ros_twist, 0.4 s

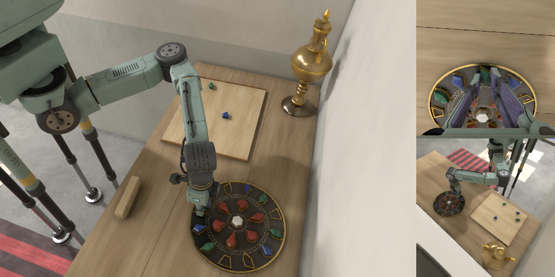R 681 1 29, 0 0 -100, -17 98 0, 19. Base. Camera 862 -341 794, -28 59 -76, 90 43 0

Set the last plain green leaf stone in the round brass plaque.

twist: {linear: {x: 0.000, y: 0.000, z: 0.010}, angular: {x: 0.00, y: 0.00, z: 0.00}}
gripper: {position: 0.033}
cmd_vel: {linear: {x: 0.000, y: 0.000}, angular: {z: 0.000}}
